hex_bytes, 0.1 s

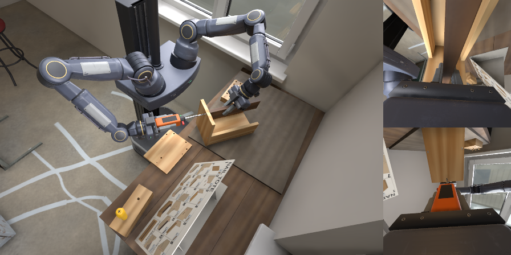R -17 771 517, 95 0 31, -31 0 95, 42. L 229 783 600, -53 83 -18, 33 0 -94, 18. Base. Camera 970, 8 84 53, 100 -9 0

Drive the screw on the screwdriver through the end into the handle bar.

7FF80580A800800800B54800800800800800800FFF800800800
